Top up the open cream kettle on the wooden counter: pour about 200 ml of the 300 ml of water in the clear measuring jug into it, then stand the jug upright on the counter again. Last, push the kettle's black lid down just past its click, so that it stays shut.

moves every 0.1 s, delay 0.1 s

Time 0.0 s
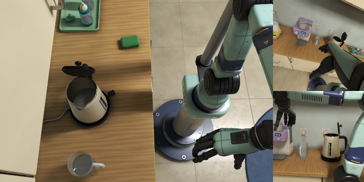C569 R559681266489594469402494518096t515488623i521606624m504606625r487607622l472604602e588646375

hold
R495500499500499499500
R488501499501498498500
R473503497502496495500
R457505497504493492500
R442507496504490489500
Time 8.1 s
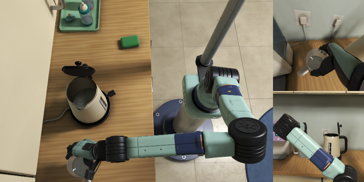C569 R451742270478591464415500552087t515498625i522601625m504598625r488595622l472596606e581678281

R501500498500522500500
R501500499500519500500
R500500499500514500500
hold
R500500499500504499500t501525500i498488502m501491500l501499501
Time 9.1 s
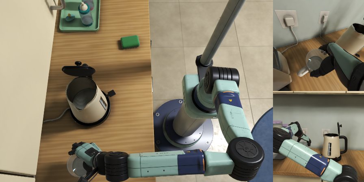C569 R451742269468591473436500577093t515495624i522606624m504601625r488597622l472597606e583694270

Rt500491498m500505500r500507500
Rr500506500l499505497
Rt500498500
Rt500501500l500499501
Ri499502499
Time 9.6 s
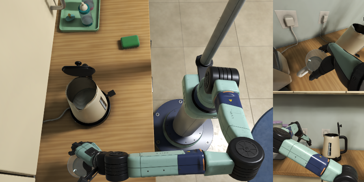C569 R451742270468591473436500577096t515486622i521605624m503606625r488607622l472605602e583694270

hold
hold
Rt500501501
hold
hold
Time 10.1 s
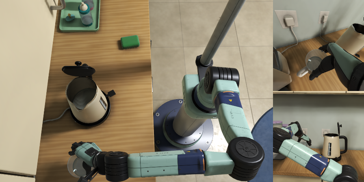C569 R451742270468591473436500577096t515487623i521605624m503606625r488607622l472605602e583694270

Rt500501500i500503499
R501497501
R504491503
R508482507499500502500i500501500
R515474512497501504500i500499500
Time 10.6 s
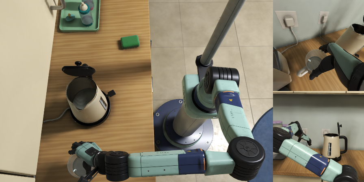C569 R451740270468591473436500577096t515488623i521608623m503606625r488607622l472605602e583693270

R521477516493501508500t500499500i500498501
R523489518490502513500
R524503518487502516500e544497504
R523512517486503518500e543501503
R523516517486503519500
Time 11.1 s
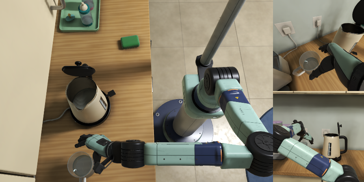C569 R459735276455582464437500578096t515487623i521606624m503606625r488607622l472605602e595688273

R523517517486503519500
R523517516486503519500
R521516516486503518500
R518513514488503515500
R514510511491502511500
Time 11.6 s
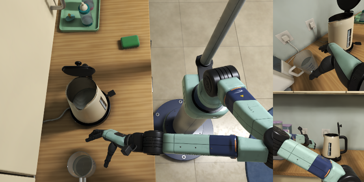C569 R467740281436559452440500580096t515487623i521606624m503606625r488607622l472605602e609686276

R509507507494501507500
R505504503497501504500
R502502501
hold
hold
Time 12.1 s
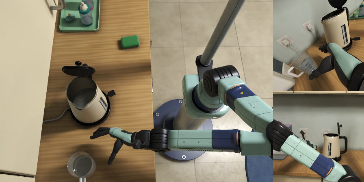C569 R470742284430550449441500581096t515487623i521606624m503606625r488607622l472605602e610681281

R496503497
R491506493
R482512487
R475517481
R468521477
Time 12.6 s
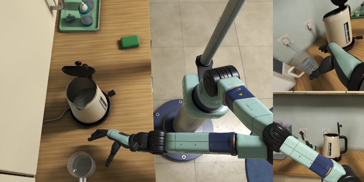C569 R466744281430550449441500581096t515487623i521606624m503606625r488607622l472605602e608682279

R466523475
R469521477
R474518480
R480515485
R484511489
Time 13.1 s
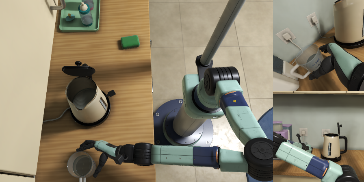C569 R454752272430550449441500581096t515487623i521606624m503606625r488607622l472605602e598694270

R490507493
hold
hold
Rt500510502i500496501m501495500r500495500l500496502
hold
